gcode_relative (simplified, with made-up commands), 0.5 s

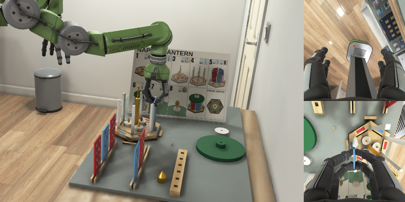R 594 -264 149, -1 0 -100, -78 62 0, 0, tips 18 -7 146, 18 7 146, -18 6 146, -18 -8 146. L 346 171 221, 0 0 -100, 20 -98 0, 126, tips 18 74 147, 18 -74 147, -18 -74 147, -18 74 147. Base. Camera -70 -1344 657, 48 79 -37, 87 -49 7

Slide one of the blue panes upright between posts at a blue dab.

T1 G91 G1 X-0.1 Y-0.3 Z-2.2
T1 M100 (thumb) -0.5 -17.6 5.2
T1 M100 (index) -1.0 20.0 8.0
T1 M100 (middle) -1.0 23.1 10.0
T1 M100 (ring) -1.0 -21.9 9.7
